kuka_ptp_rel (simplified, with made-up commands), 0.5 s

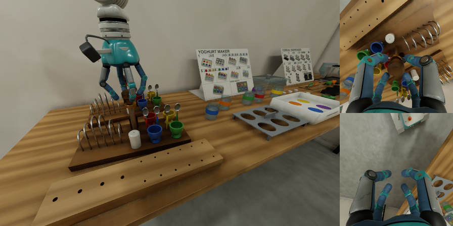R joints 88 80 -87 123 97 -76 38, 387 -309 190, 1 -1 -100, 94 35 1, 34, tips 0 -23 123, 24 0 123, 0 24 123, -23 0 123. L joints 84 72 -84 122 -87 76 -147, 392 268 169, 1 0 -100, -84 54 -1, 50, tips 0 32 123, 31 0 123, 0 -32 123, -31 0 123. Torso joints 447. Base. Head 24 30. Camera 159 37 284, 79 35 -50, 41 -91 0

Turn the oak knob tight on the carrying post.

R: PTP_REL {A1 0.09, A2 -0.01, A3 0.04, A4 0.01, A5 0.08, A6 -0.09, A7 0.04}
R: GRIP(33.9)
L: PTP_REL {A1 0.67, A2 0.18, A3 -0.86, A4 0.02, A5 0.38, A6 -0.63, A7 60.23}
L: GRIP(49.8)
